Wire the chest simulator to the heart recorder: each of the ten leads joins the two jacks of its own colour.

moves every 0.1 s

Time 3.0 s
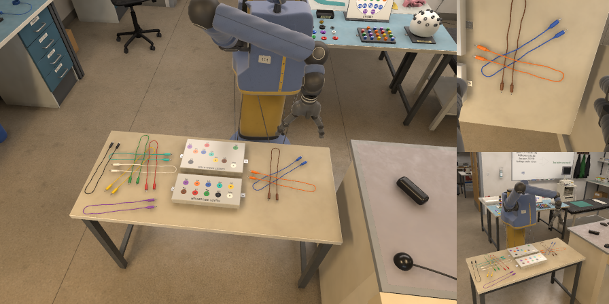C551 R578735472500600500600500499152t500408677i515590678m485590678e481626519

R501499501
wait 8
Rt500501500i500499500m500499500
R501497501t500509500i500491500m500491500
R501495501t500512500i500488500m500488500
Rt500511499i500489499m500489499
Rt500508499i500490499m500490499
Rt500506500i500489500m500489500
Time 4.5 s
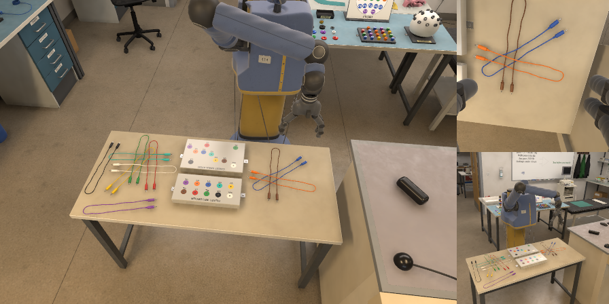C551 R578734472500600500600500499130t500422676i515575678m485575678e481626519

Rt500506500i500488500m500488500
Rt500506500i500488500m500488500
Rt500507500i500488500m500488500
R502498502t500508500i500488500m500488500
R502497503t500509500i500488500m500488500
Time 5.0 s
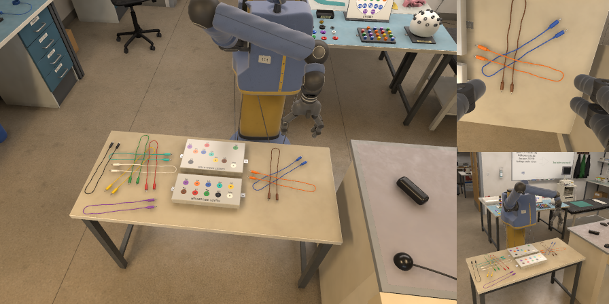C551 R578734472500600500600500499105t500431677i515559678m485559678e481626519

R502498502t500509500i500488498m500488498
Rt500509500i500488492m500488492
Rt500509500i500488487m500488487
Rt500510500i500488485m500488485
Rt500510498i500489490m500489490
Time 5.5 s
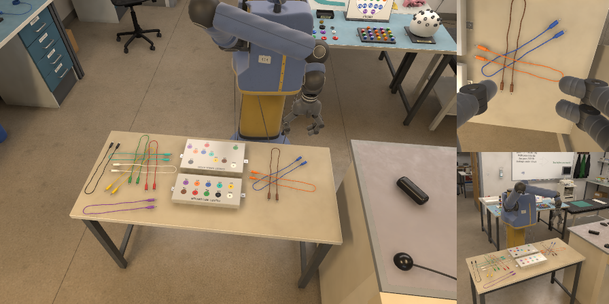C551 R578734472500600500600500499071t500445677i515538668m485538668e481626519

R501497502t500512491i500490495m500490495
R501492502t500512485i500491498m500491498e500495499
R501486501t500511484i500489499m500489499e501488499
R501480501t500510491i500495500m500495500e501482498
R502476501t500508496i500495500m500495500e500480499
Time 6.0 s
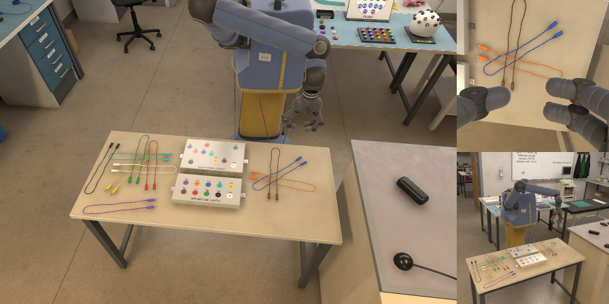C551 R578729472500600501600500499034t500466659i515522660m485522660e481621520

R502472501t500506499i500497500m500497500e500478500
R501473501t500505500e500479500
R501476501t500506500e500480499
R501478501t500507500e500481498
R501478501t500506500e500481498
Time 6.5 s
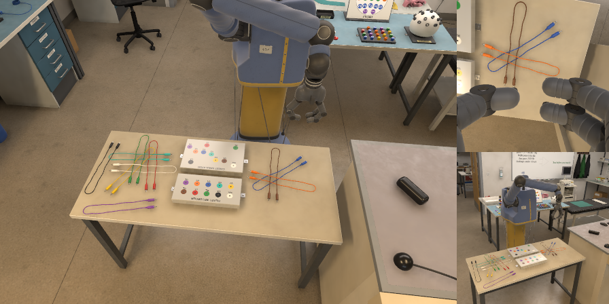C551 R578716472500600500600500499021t500475659i515519660m485519660e481609520

R501478501t500501500e500480499
R501479501t500501499i500497499m500497499e500481498
R501478502t500504497i500495498m500495498e500481498
R501478502t500508496i500493497m500493497e500481498
R501478501t500501501i500502501m500502501e501481498
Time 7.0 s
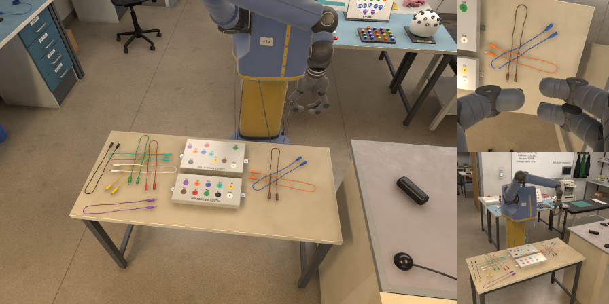C551 R578704472500600500600500499011t500481656i515515658m485515658e481597520

R502478501e501481498
R502479501e501481498
R501479501e500481498
R501481501e500482497
R501486502e500486496
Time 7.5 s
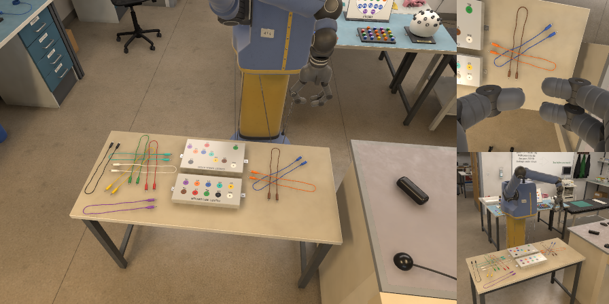C551 R578694472500600500600500499016t500480658i515518660m485518660e481586520

hold
R501498501
hold
hold
hold
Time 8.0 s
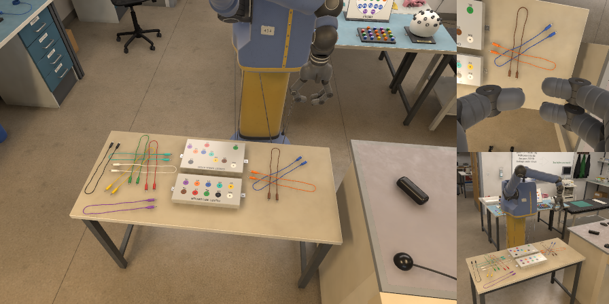C551 R578693472500600500600500499016t500480658i515518660m485518660e481585519

R498512498499501500500
R494527494
R489542489499501500500e493524484
R487550486498502500500e493527482
R486556486497503501500e492531480
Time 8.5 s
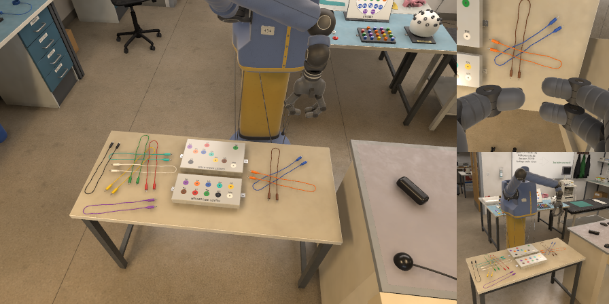C551 R574709467500600499600500497016t500480658i515518660m485518660e478593513

R486557486e492534480
R486557485497502500500e492535481
R485557485497502500500e492536482
R485557485497502500500e493536483
R485558485497502500500e494538483
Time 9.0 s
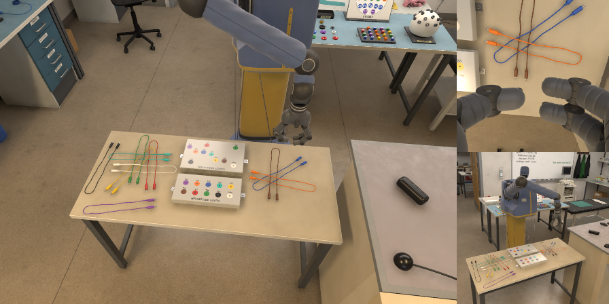C551 R566740459499600495600501493016t500480658i515518660m485518660e475611504

R485557484497502500500e495538484
R485558484497502500500e495539485
R485558485497502500500e496540486
R485558485497502500500e496541487
R484558485497502500500e498542488
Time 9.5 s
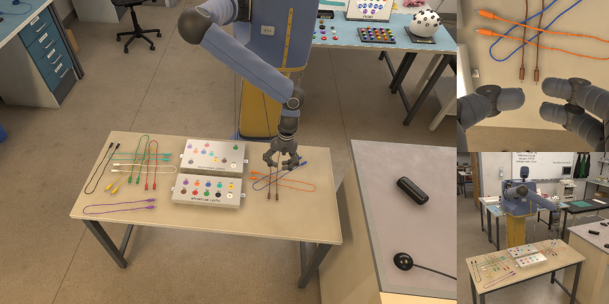C551 R558772450498600492599501490016t500480658i515518660m485518660e474631496

R485557485497502500500e499542489
R486555486497502500500e497541491
R488552487497502500500e498541492
R493543491e492547494
R497532497498501500500e486547497
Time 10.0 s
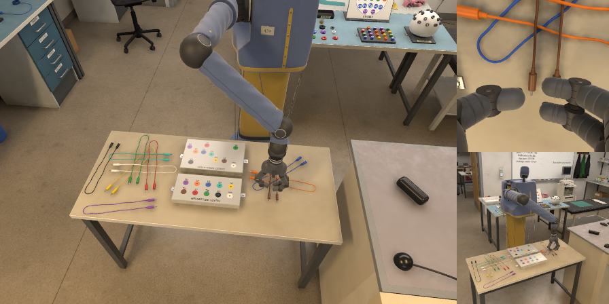C551 R551798443498599489599501487016t500480658i515518660m485518660e473652492

R499517500e490531499
R501505501e495514500
Re498506500
R501499501500500500500
hold
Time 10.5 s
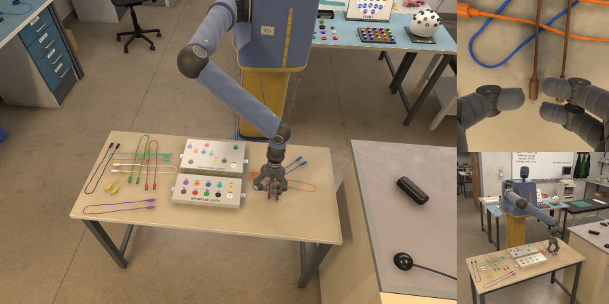C551 R550805442498599488599500486016t500480658i515518660m485518660e470660491

R501499500501500500500
R502503500507499499500
R503509500512498498500
R503512499509499499500e513513496
R502513500e510510497
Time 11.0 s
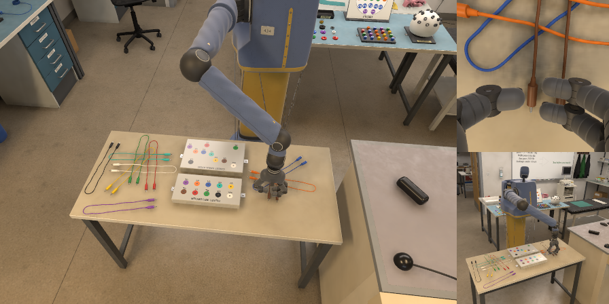C551 R551809442500600500599500487016t500480658i515518660m485518660e473664490

R501509501500500500500
R499505502
R496501502
R492500502
R490499502
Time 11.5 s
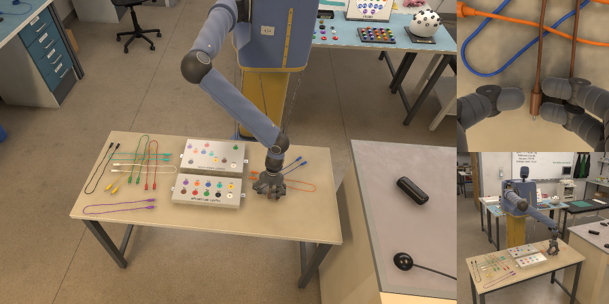C551 R549812442500600500599500487016t500480658i515518660m485518660e472666490

R491499502499500500500
R496500502493500501500
R500501503488500502500
R502502503491500502500
R502503502e496510499
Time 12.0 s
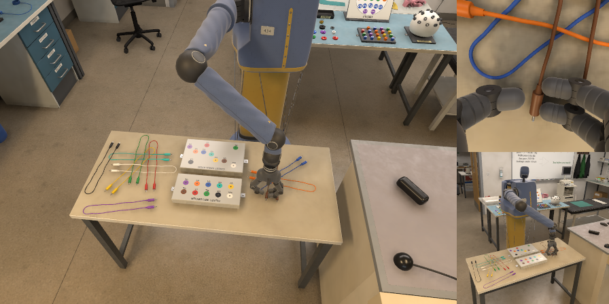C551 R547813443498599489599500487016t500480658i515518660m485519660e468665491

R502502500499500500500e498511500
Re498507501
hold
hold
Ri500502503
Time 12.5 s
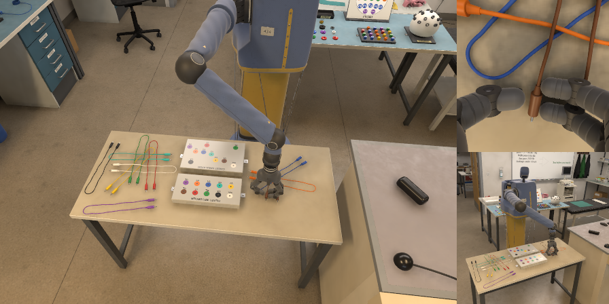C551 R547814443499599488599500487016t500480658i515518659m485519660e467667492

hold
Rt500505500i500497502m500495500
R503500501
R504500500t500505500i500496501m500495500
Rt500504500i500496501m500495500
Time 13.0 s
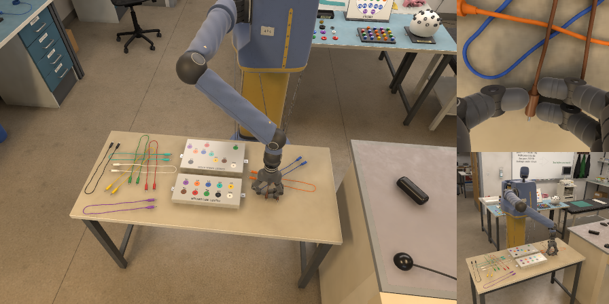C551 R548814442499599488599500487007t500484659i515514659m485514660e468667491

R502500501t500498500i500502501m500498500
Rt500506496i500496499m500494497
R501500501t500516490i500488494m500487492
R501497501t500521486i500483491m500483489
R501494501i500485492
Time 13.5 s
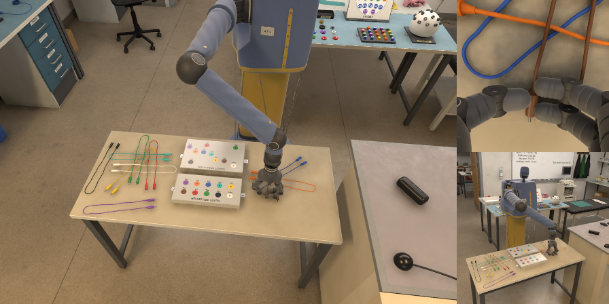C551 R548813442498599488599500487003t500486658i515510658m485512659e468667491

R501489501t500520486i500486492m500482490
R501484501t500521486i500485492
R501478501m500481489
R501478501t500522485i500484491m500480489
R500487501t500522484i500483490m500479488
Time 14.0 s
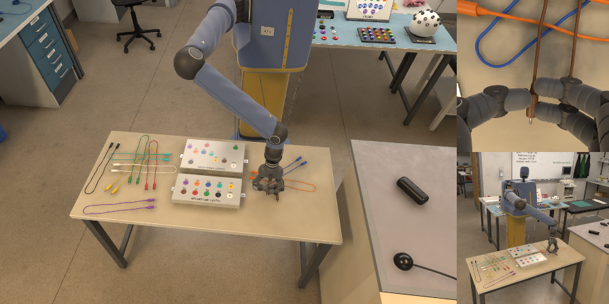C551 R548805442499599488599500487002t500487659i515510659m485512660e466663492

hold
Rt500523483i500482489
hold
R501498501
hold
Rm500478487
hold
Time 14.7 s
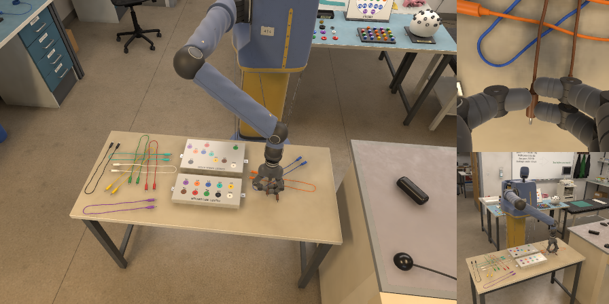C551 R548805442498599488599500487002t500487659i515510660m485512660e466662492

hold
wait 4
R501482501e499489501
R501464501e496477503
R502447504500501499500e492468506
R503441509500502499500e487467509
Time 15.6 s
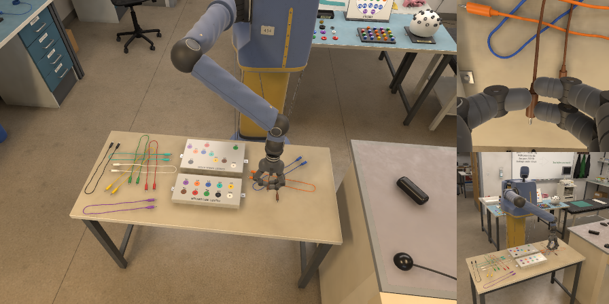C551 R548792443499599487599499487002t500487659i515510660m485512660e464653494

R503436514498504497500e480466513
R503436518497507495500e473468516
R503436520496510492500e466471520
R504436521495513490500e464475522
R504437522495515488500e459480525
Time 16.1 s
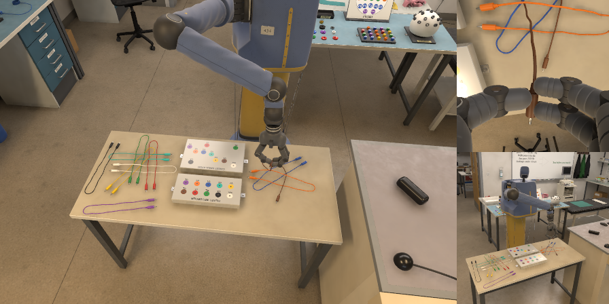C551 R549759451508598480595487473002t500487659i515510660m485512660e448635503

R504437522495516486500e456483528
R503438522495517484500e453487531
R503437522495518482500e454490533
R503436521495518481500e454493534
R503437520496518480500e457495534
